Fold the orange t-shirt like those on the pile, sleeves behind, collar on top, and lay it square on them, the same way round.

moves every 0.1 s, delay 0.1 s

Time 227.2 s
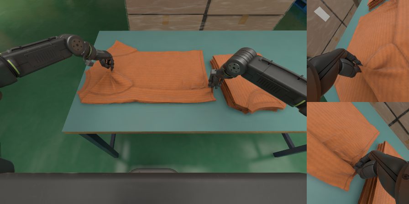C559 R570624350499596472500528596000t512545600i518546605m504548606r490540602l477542592e615571277 L446619375501600499429500429000t510456600i519454605m502451606r489459602l477458592e396556295 E500558

R499505502 L500518507
L500511504
hold
hold
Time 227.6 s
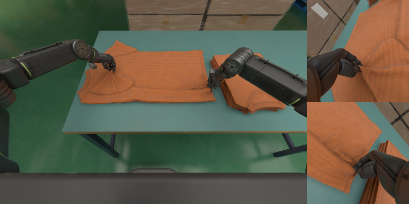C559 R570626351499595470500530595000t512545600i518546605m504548606r490540602l477542592e614572279 L446625378501600500429500429000t510456600i519454605m502451606r489459602l477458592e400561297 E500558

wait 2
R500501500499500500500 L500500499
R500502501 L500502500
R500503502 L500505502
R501503503 L500506503
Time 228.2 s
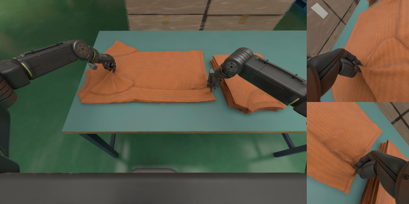C559 R570626351499595469500531595000t512545600i518546605m504548606r490540602l477542592e614572280 L446625378500600500429500429000t510456600i519454605m502451606r489459602l477458592e401561297 E500558

R500503504 L500506503
R500503503 L500504502
L499502501
hold
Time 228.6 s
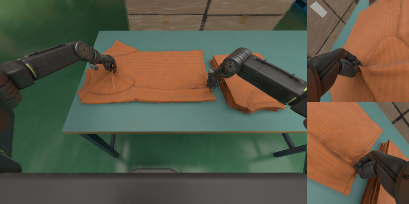C559 R570628352499595469500531595000t512545600i518546605m504548606r490540602l477542592e613573280 L446628380501600500429500429000t510456600i519454605m502451606r489459602l477458592e402563298 E500558

hold
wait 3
Rt504515491i498485493m500490495r500502500l499502500 Lt505485492i497514494m502510495r500498500l500498500
R500499500t502499500i499494497m500496497r500506500l499505500 Lt503501501i498505498m502505498r500495500l500495500
Rt501487504i499501500m500500499r500507500l500506500 Lt503512504i499499500m502501499r500493500l500494500
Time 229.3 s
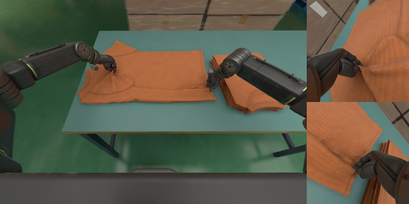C559 R570628352499595469500531595000t512545600i518546605m504548606r490540602l477542592e613573280 L446628380500600500429500429000t510456600i519454605m502451606r489459602l477458592e402563298 E500558

Rt501485505i499502500r500506500l500505500 Lt504514505i500499500r500494500l500495500
Rt502483505l500504500 Lt504516505i500498500m501502498l500495500
Rt502485503i499502499m500501499r500504500l500504500 Lt504513503i500497500m501500499r500497500l500495500
Rt501495501m500502500 Lt501505500i500496499m500498499r500497500l500496500
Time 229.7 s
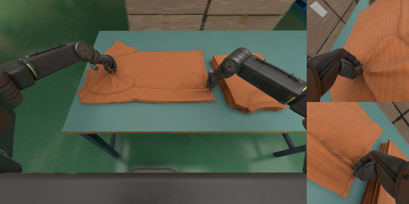C559 R571628353499595469500531595004t512532604i518548606m504548605r490547602l477549592e613573281 L446628380500600500429500429004t513469604i518452605m503452606r489452602l477451592e402563298 E500558

Rt500501500 Lt499500500i500498500m500498500
Lt499498499
Rt500500499i500502500m500503500r500502500l500503500 Lt499501499i500497500m500497500r500497500l500497500
R499499500r500502500 Lm500497500
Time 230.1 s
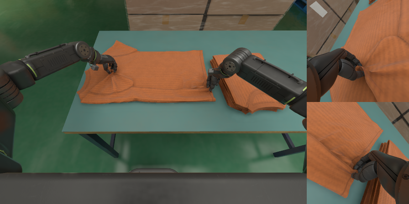C559 R571628353499595469500531595010t513528605i517550605m504550605r490550602l477552592e612573281 L446628380500600500429500429011t513473605i518449605m504450605r489449602l477448592e402563298 E500558

Lt500502500i500498500
hold
R500499499t500498500i500502500m500502500r500503500l500502500 Lt500503500i500497500m500497500r500497500l500497500
hold
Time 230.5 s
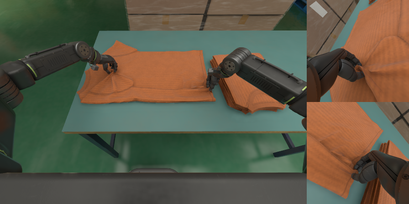C559 R570628353499595469500531595013t513526604i517552605m503552605r489552602l477554592e612573281 L446628380500600500429500429015t513475604i518447605m504447605r489447602l477445592e402563298 E500558

R500499500t500496500i500504500m500503500r500504500l500503500 L500499499i500497500m500497500r500497500l500497500
Rm500503500l500503500 Lt500503500i500497500m500497500r500497500l500497500
hold
hold
